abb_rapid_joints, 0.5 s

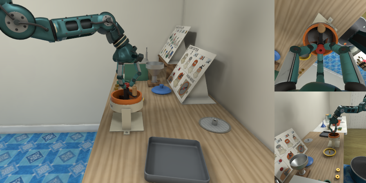R joints -27 21 75 -16 -60 -155, 524 200 178, 0 0 -100, -100 -10 0, 22, tips 0 -19 151, 18 10 151, -15 9 150. Torso joints 844. Base. Camera 536 -490 412, 4 93 -36, 100 -5 0
MoveAbsJ [-27.4,21.5,75.2,-16.0,-60.0,-154.9], vmax, fine, tool0;
g_MoveTo 21.7;
Set_thumb [0.0,-19.2,151.2];
Set_index [17.7,10.2,151.5];
Set_middle [-15.5,8.9,150.4];
Set_torso [844.1];
Set_base [0.0,0.0,0.0];

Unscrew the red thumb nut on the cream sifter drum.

MoveAbsJ [-30.6,25.2,69.3,-32.0,-70.1,-124.9], vmax, fine, tool0;
g_MoveTo 31.3;
Set_thumb [0.0,-25.0,151.3];
Set_index [22.2,13.1,150.8];
Set_middle [-20.9,12.3,150.0];
